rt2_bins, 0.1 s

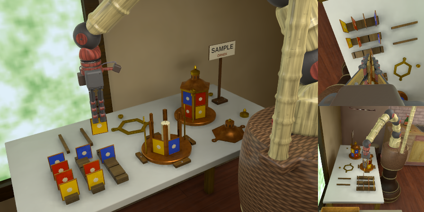R 482 479 981, 1 1 -100, 98 -20 1, 3. Base. Camera -402 743 1444, 78 -45 -43, -52 -86 -5

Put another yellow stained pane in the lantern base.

0 127 112 136 128 128 114 255 128 128 128
